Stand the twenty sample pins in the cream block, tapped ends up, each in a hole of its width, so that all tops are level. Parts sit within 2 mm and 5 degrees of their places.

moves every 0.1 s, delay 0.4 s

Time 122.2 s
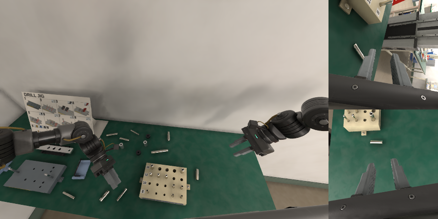C547 R572630313443582495492500600030e651553272 L443658285559550437506419442030e369585293

L452505501477463529500
L449506500476461528500e478484467
L447506500476460526500
L446506500476459523500
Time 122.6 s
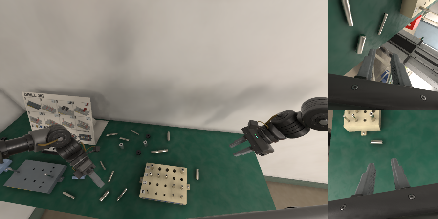C547 R572630313443582495492500600030e652553272 L425660285562559449561422484030e356581279

R500500500 L442506500476458522500
L438506500477458520500
L438505500480462517500
L441504499483468513500
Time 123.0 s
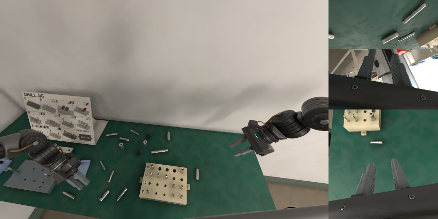C547 R572630313443582495492500600030e652553272 L405662285563568461577454544030e348576267

L452503499489479508500
L464502499495490504500
L479501500
L491500501
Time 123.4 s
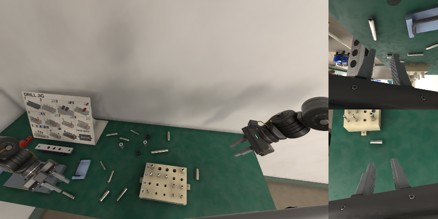C547 R572630313443582495492500600030e652553273 L381664285562574475546491588030e343572256

hold
hold
hold
L511514495499500500492
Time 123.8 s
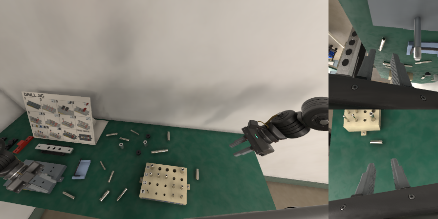C547 R572630313443582495492500600030e652553272 L368665285562576478534500594030e343571255

L521526491e503509496
L525531489e503512498
L520524492
L515518494
L509511497
